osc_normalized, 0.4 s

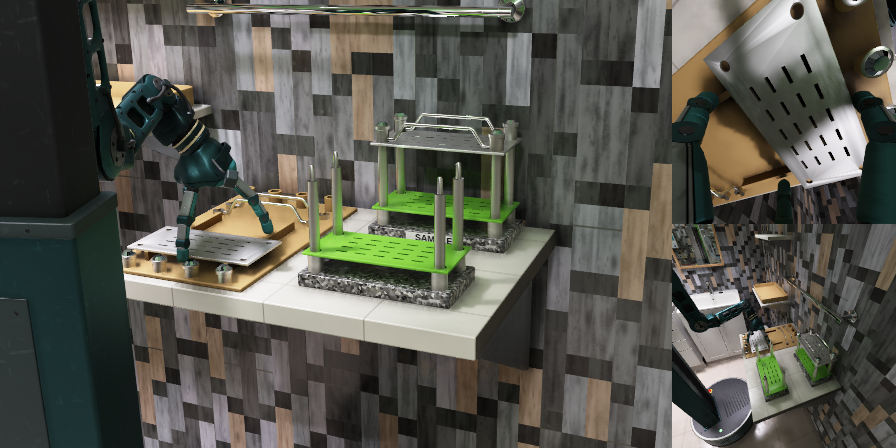R 416 -57 39, 10 -2 -99, -25 97 -5, 148, tips 0 -88 151, 78 45 149, -76 44 150. Base. Camera -945 -521 525, 93 18 -32, 18 -98 -3

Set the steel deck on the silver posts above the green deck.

[-0.022, -0.098, -0.014, 0.006, 0.042, 0.000, -1.00, 0.000, 0.000, 0.000, -0.009, -0.005, 0.001, 0.000, 0.000, 0.000, 0.000, 0.000, 0.000]
